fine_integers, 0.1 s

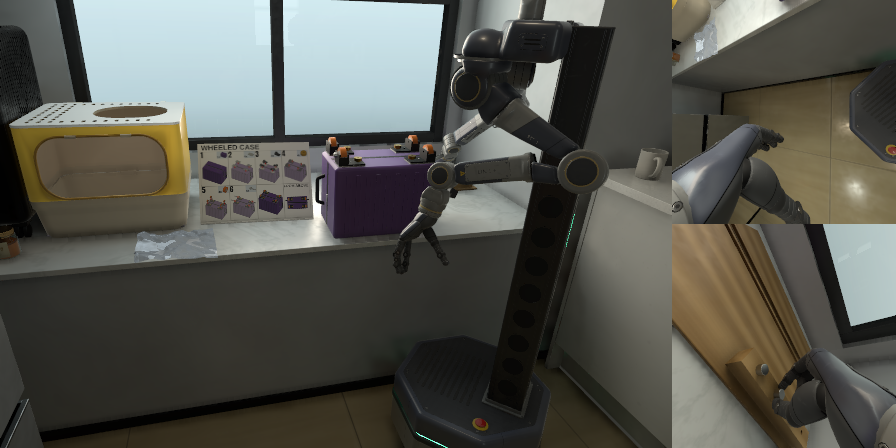R 383 -661 732, -25 -34 -91, 81 -59 1, 4, tips 15 33 124, 16 60 125, 7 45 64, -10 41 57, -22 41 52. L 127 305 812, -44 26 -86, -90 -4 44, 96, tips 15 12 123, 21 -106 124, 4 -106 125, -13 -107 122, -28 -104 102. Base. Camera -195 1326 1392, 45 -79 -41, -86 -51 3
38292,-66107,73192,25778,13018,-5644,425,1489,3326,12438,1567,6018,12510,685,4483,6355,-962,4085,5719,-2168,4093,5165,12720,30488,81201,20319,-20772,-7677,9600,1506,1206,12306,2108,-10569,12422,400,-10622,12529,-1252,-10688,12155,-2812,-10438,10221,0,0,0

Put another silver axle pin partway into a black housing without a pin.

38283,-66135,73187,25776,13015,-5646,0,1589,4226,12138,1668,5217,12309,684,4501,6274,-1062,4185,5619,-2143,4106,5125,12729,30464,81207,20314,-20774,-7656,9600,1506,1206,12306,2108,-10568,12423,400,-10622,12529,-1252,-10687,12155,-2812,-10438,10221,-4,-3,-3
